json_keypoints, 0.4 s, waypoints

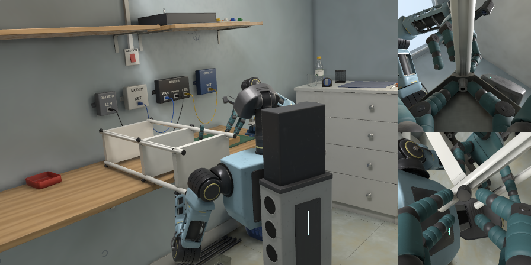R 295 -20 986, -22 62 -75, 86 -24 -45, 25, tips 18 -21 131, 19 21 131, -19 21 131, -19 -21 131. L 314 33 960, -21 -70 68, -19 71 68, 112, tips 19 92 115, 19 -92 115, -19 -14 131, -19 10 131. Base. Camera -992 760 1346, 87 -43 -23, -45 -89 -8
{"right": {"points": [321.3, -94.1, 1075.9, 275.2, -14.1, 996.0, 314.0, -25.0, 975.4], "thumb": [18.1, -20.6, 130.9], "index": [18.6, 20.9, 131.3], "middle": [-18.6, 21.0, 130.8], "ring": [-18.6, -20.9, 130.6]}, "left": {"points": [339.0, 117.4, 878.2, 302.0, 80.0, 1004.6, 326.8, -13.7, 915.5], "thumb": [19.0, 92.3, 115.0], "index": [18.6, -91.7, 115.2], "middle": [-18.6, -14.3, 131.2], "ring": [-18.6, 10.0, 131.1]}, "base": [0.0, 0.0, 0.000]}

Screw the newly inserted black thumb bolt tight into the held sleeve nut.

{"right": {"points": [328.7, -93.2, 1074.9, 293.3, -28.7, 977.4, 329.9, -5.3, 990.1], "thumb": [18.1, -20.5, 130.8], "index": [18.6, 20.8, 131.4], "middle": [-18.6, 20.7, 130.4], "ring": [-18.6, -20.2, 130.5]}, "left": {"points": [340.4, 116.9, 877.8, 302.1, 79.5, 1003.7, 326.9, -14.2, 914.6], "index": [18.6, -91.8, 115.0], "middle": [-18.6, -2.7, 126.8], "ring": [-18.6, -2.5, 125.3]}, "base": [0.0, 0.2, 0.000]}
